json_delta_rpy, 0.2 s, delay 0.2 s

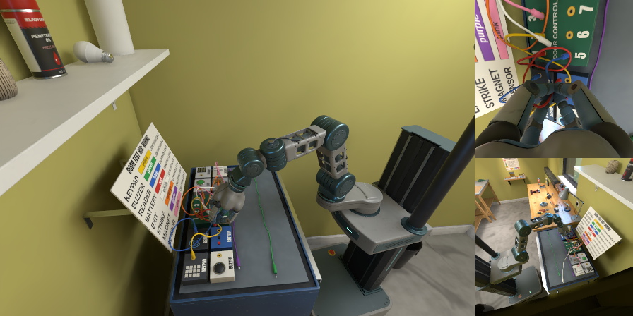R 729 33 1070, 44 -7 -89, -51 80 -31, 0, tips 0 -10 159, 11 0 159, 0 9 158, -12 0 160. Base. Camera 771 561 1676, -19 -81 -55, -97 23 -1

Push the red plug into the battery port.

{}
